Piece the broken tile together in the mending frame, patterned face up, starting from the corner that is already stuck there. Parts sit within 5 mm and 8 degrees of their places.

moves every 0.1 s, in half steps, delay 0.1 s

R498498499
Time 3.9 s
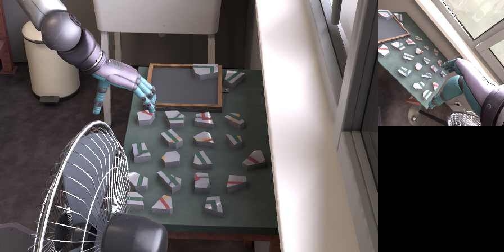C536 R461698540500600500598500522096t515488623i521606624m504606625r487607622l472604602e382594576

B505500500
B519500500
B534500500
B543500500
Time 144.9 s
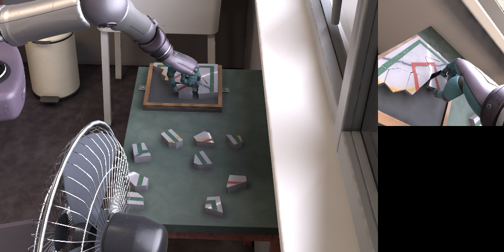C536 R498751636505600499600495503027t514517624i514574626m507545562r490543556l478542551e452648563

R490490497501500471500e505512497
R490488497503500471500e504512499
R493488496502500480500i500502500m500499505r500498503l500498504e503508499
R495492494t501500500m500498507r500499503l500499503e499502496
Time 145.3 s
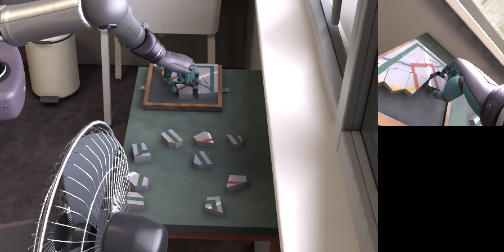C536 R497749636521598501598479503031t514515624i514578626m507544565r490542558l478541553e453649563

Ri501501500m500498507r500498506l501498506
Rm500500506r500500504l501499503
R499498497m500500505r500500504l500500503
Rr500500502l500500502
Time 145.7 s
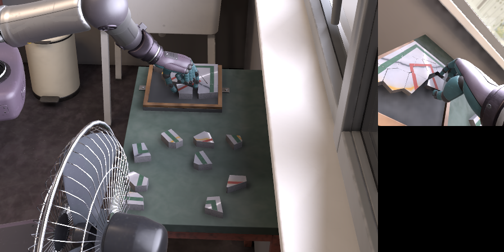C536 R497749636521598501598479503031t515515624i515578626m507543573r490541563l478540557e452649563

Rr500500502
Rr500500502l501500502
R503498499
R507498498r500499501l500500501
R513498498
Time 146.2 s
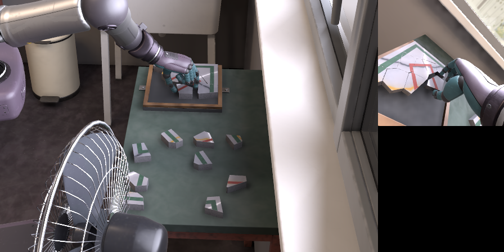C536 R498749635521598501598479503031t515515624i515578626m507543574r490541566l479539559e452649563

R517498499
R518498502
R518500504
R513500504
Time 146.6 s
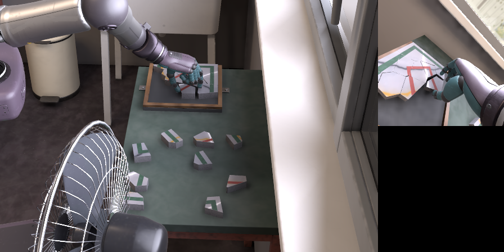C536 R501749636521598501598479503031t515514624i515578626m507543574r490540566l478539559e452649563

hold
R504498501
hold
Rt501501500
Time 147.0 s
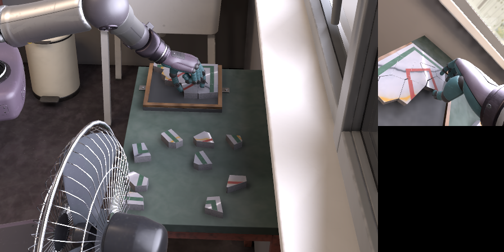C536 R502749636521598501598479503031t515514624i515578626m507543574r490540566l478539559e453650563

hold
hold
R497496497t500491500i500509500
R497492497
R496486499
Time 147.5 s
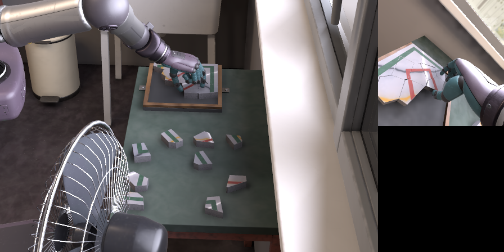C536 R502749636521598501598479503038t515510624i515583626m507543574r490540566l478539559e453649563

R496478499t500498500
R495470494500502500500
R492462487500508500500
R482462465499522502500
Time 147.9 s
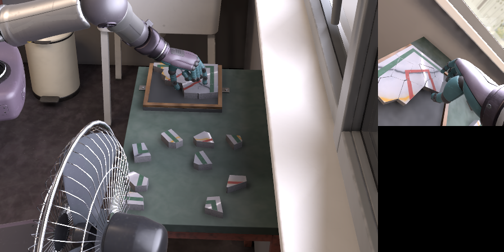C536 R501745636521598501598479502044t515506624i515587626m507543574r490540566l478539559e451646563

R468468442500536506500
R452480407503556516500e479474468
R439490382507572525500e473476452
R429496360510586528500e469482438
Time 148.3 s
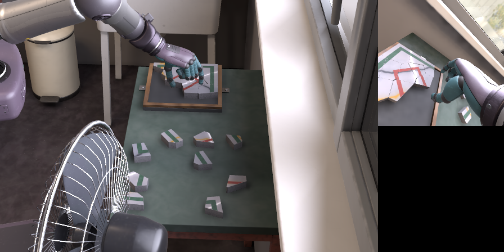C536 R495740622514599497596486474044t515506624i515587626m507543574r490540566l478539559e448641558

R422500349511592525500e463484432
R417504346508596515500e463486432
R415508345504598508500e464492436
R416516347501596504500e465498438
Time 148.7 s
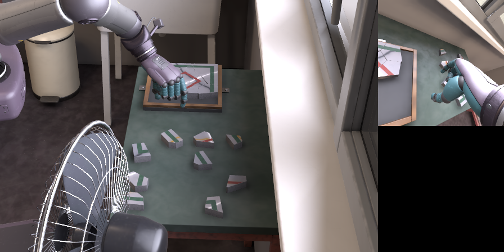C536 R483741600503600499574498433044t515506624i515587626m507543574r490540566l478539559e442638546

R420522355499590502500e465504438
R431526375499578502500
R444528400499562502500
R462524433500542500500
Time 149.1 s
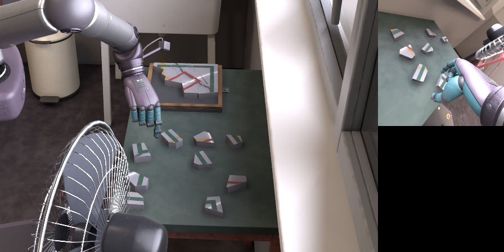C536 R471744577501600499533499406044t515506624i515587626m507543574r490540566l478539559e436639537

R479518462500524500500
R488510484
R495504494
hold
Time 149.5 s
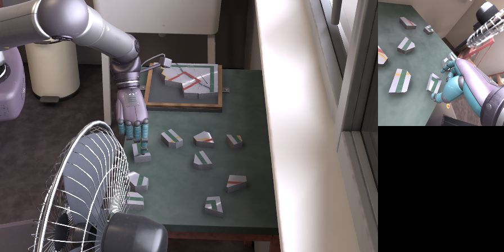C536 R467747570501600499519499402044t515506624i515587626m507543574r490540566l478539559e435640535

hold
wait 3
R498508499
R498518499498502499500e513520500
R497528501
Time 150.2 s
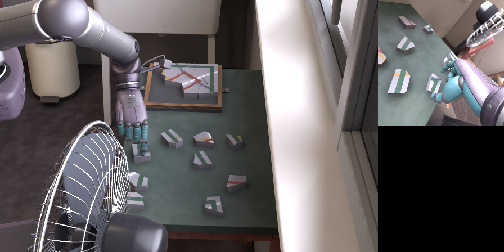C536 R468749570501600498519498402044t515506624i515587626m507543574r490540566l478539559e436641535

R499530502
R499526502500500500500
R498518499
R498508499
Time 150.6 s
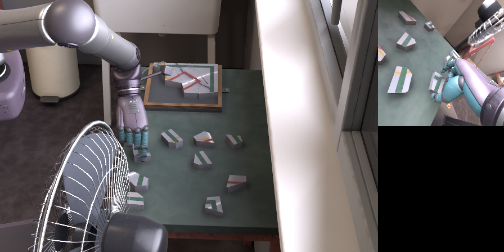C536 R468753570501600498518498402044t515506624i515587626m507543574r490540566l478539559e438644535

hold
hold
Rt500506500i500495500
Rt500512500i500489500
Rt500501500i500497500
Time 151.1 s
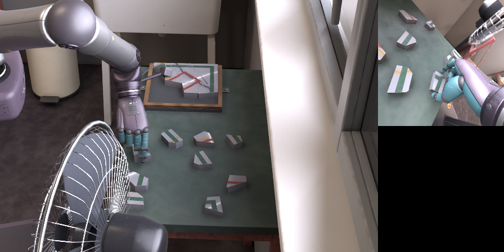C536 R468753570501600498518498402034t515513624i515580626m507543574r490540566l478539559e438645535

R498500499t500504500i500496500m500500499
Rt501510499i501491499m500500497r500500497l501500498
Rt501519498i501483498
Rm500500497r500500497l501500497
Rt501518497i502482497m500500497r500500497
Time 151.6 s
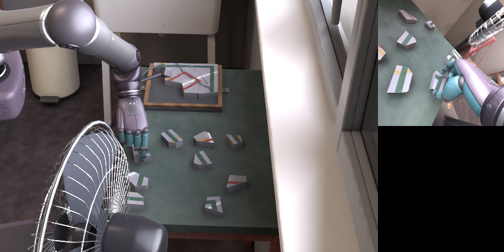C536 R468753570501600498518498402031t515515625i515579625m507543571r490540563l479539557e438645535

Rm500500497l501500498
Rm500500497r500500497l500500498
R497498501m500500497l500500498
R497490501i501482497m500500497r500501497l500500498
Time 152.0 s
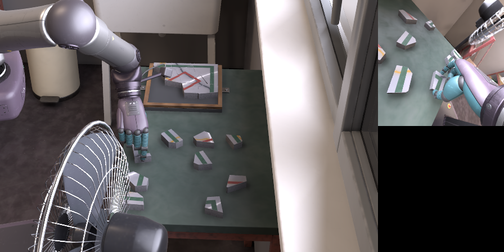C536 R468753570501600498518498402031t515515624i516579625m507543567r490540560l479540555e438645535

R497480501
R500466500m500501498r500501498l500501498
R501454503500498500500e480472496
R509448511500492500500
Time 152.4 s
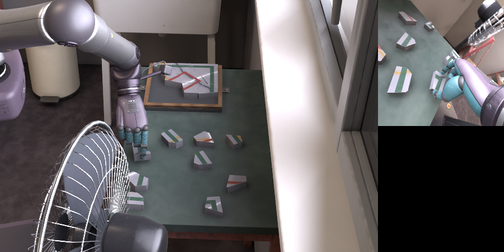C536 R468750571501600498518498402031t515515624i515579625m507544564r491541557l479540552e437641535

R518448523500482500500m500501499r499501499l500501499
R538458546500466500500
R558470569500452500500e518490531
R578484592500436500500e531506541
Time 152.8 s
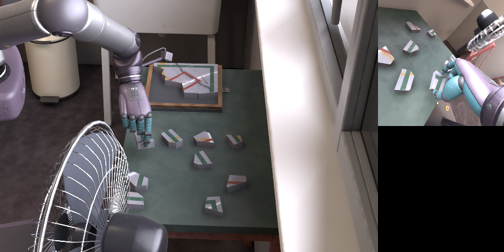C536 R473742577501600498534498406032t515515624i515579625m507545563r490542556l478541551e436637538

R590492606500426500500e537514543
R596498614501418498500e536516545
R600498616501416498500e535518543
R599500618501416498500e533522540
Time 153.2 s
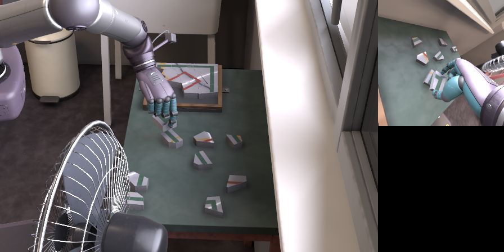C536 R489741595501600499571498430032t515515624i515579625m507545563r490542556l478541551e442639546

R602502616501416498500e532528538
R598504615501418498500e530532532
R594506607501422498500e528534530
R578506592501432498500e526536525
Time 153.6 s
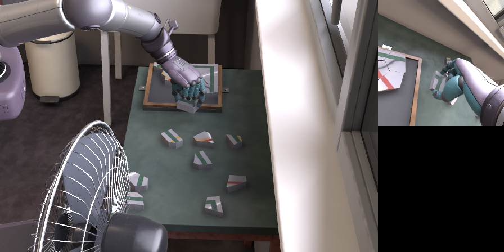C536 R505742615501600499595498470032t515515624i515579625m507545563r490542556l478541551e447644552

R563508572501446498500
R542506547503464499500
R523506526503478499500
R509502511
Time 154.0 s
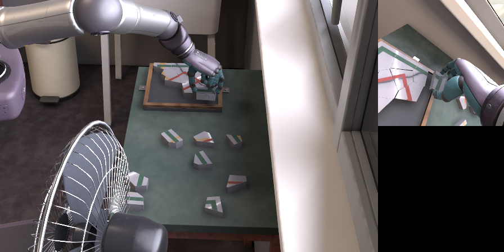C536 R514743625502600499600498495032t515515624i515579625m507545563r490542556l478541551e450648555

hold
R500498500
hold
hold
hold
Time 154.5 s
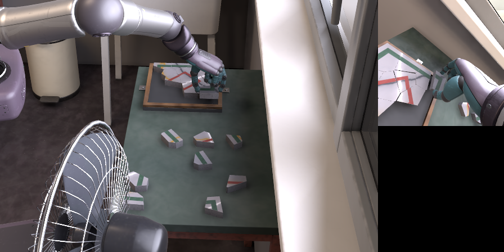C536 R514744626502600500600498497032t515515624i515579625m507545563r490542556l478541551e450649555

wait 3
R498502499
R496506501497500501500
R496510501
R496512501
R497512501
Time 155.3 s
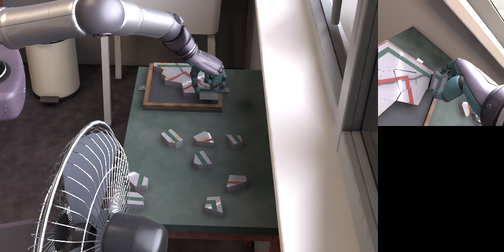C536 R514745626501600499600499497032t515515624i515579625m507545563r490542556l478541551e451650556

R497512503
R497510503
R497508503
R497508501
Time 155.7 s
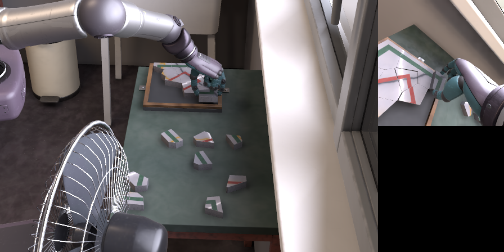C536 R514748626501600499600499497032t515515624i515579625m507545563r490542556l478541551e451651556

R498510499
R498512499
R498512499
R498508499
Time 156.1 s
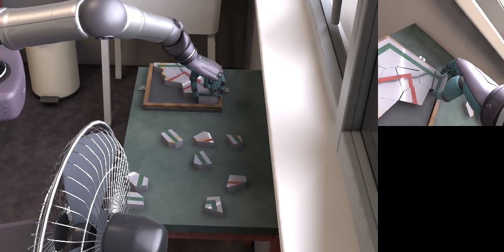C536 R514749626501600499600499497032t515515624i515579625m507545563r490542556l478541551e452652557

hold
R501500498
hold
R500500500
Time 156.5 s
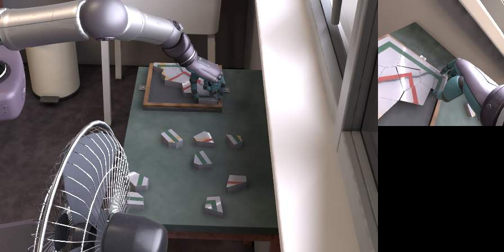C536 R514750626501600499600499497032t515515624i515579625m507545563r490542556l478541551e452653557

hold
R498500499
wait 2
Rt500509499i500491499
Rt500499500i500499500
Rt500498500i500502500
Rt500496500i500504500
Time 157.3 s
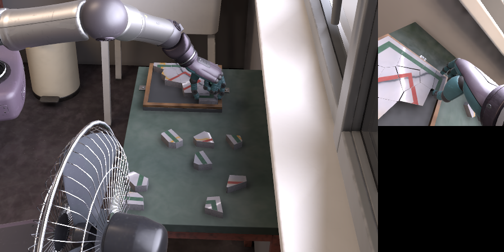C536 R514751626501600499600498497035t515513624i515580625m507545563r490542556l478541551e452653557

Rt500491500i500510500m500499503r500499502l500499501
Ri500508500m500499506r500497503l500499504
Rt500495500m500498507r500499506l500499503
Rm500500506r500500504l501499505
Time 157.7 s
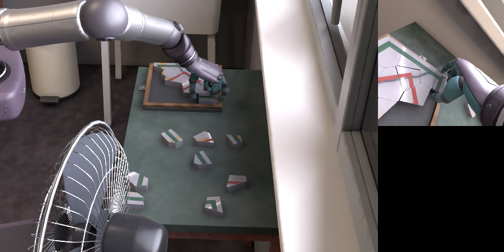C536 R514751626501600499600499497047t515505624i515589625m507544569r490540560l478540554e452653557

R498492499m500500505r500500503l501499504
R498482499r500500502l501499504
R498468499r500500502
R497454497500496500500r500500502e488478486
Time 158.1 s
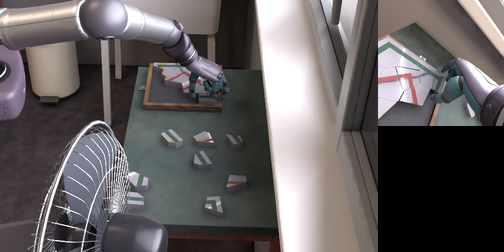C536 R514748626502600499600498497047t515504624i515589625m507544574r490540564l479539559e451651557

R493450489500488500500r500500502
R487454481500472500500r500500502
R479468468500454500500
R472480457502436501500
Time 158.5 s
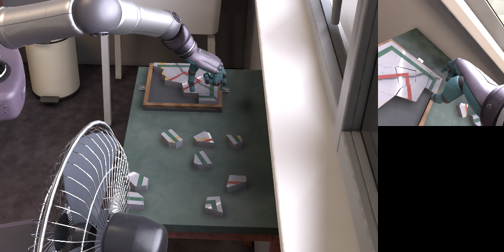C536 R512741623502600499599499515047t515504624i515589625m507544574r490540566l479539559e447646551

R468492450502428501500
R468496450502430501500
R470500455502436501500e459472458
R473498458502440501500e465494453
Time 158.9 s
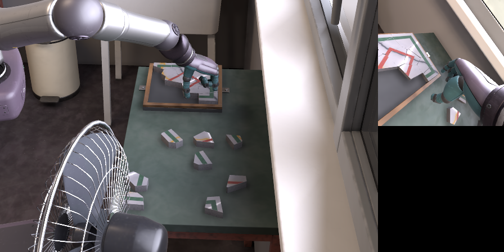C536 R507740616501600500588499548047t515504624i515589625m507544574r490540566l479539559e440642539

R477498461500440500500e467536431
R477498461500440500500e467586406
R473500460500438500500e465620399
R469498452500428500500
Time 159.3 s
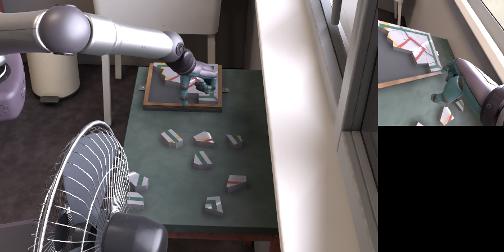C536 R503740608501600500563500578047t515504624i515589625m507544574r490540566l479539559e434651527

R464498447502418501500
R462496442502410501500
R459498439502406501500e482608471
R459502439500404500500
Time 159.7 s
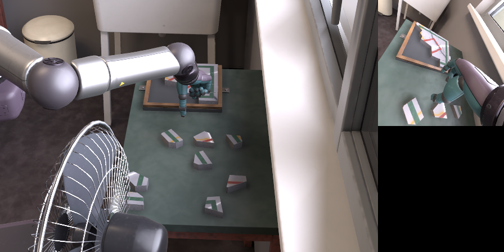C536 R498740600500600501524499597047t515504624i515589625m507544574r490540566l479539559e428672516

R459510439500404500500
R461518439500406500500
R461524444500410500500e521532519
R467526452499424502500e519524519
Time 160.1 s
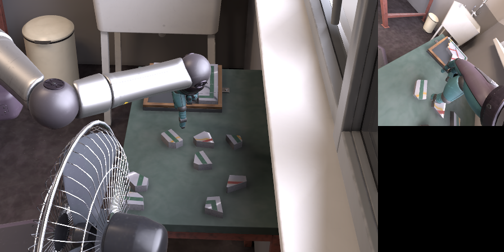C536 R492742589500600502471498596047t515504624i515589625m507544574r490540566l479539559e429681516

R472526462497438501500e519520519
R481524473497458501500e518508516
R488518484498476499500e512504510
R495510494498490499500e508500507
